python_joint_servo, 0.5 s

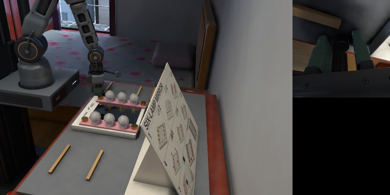R joints -17 19 144 0 17 166, 316 77 27, -1 0 -100, 50 -86 0, 35. Torso joints 440. Base. Camera 716 -966 599, -13 87 -47, 98 18 6
arm.servo_j([-0.292, 0.340, 2.512, 0.008, 0.301, 2.897])
arm.gripper.move(0.035)
torso.move(0.440)
base.move(0.000, 0.000, 0.000)

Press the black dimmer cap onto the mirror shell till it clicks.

arm.servo_j([-0.283, 0.316, 2.517, 0.007, 0.319, 2.889])
arm.gripper.move(0.014)
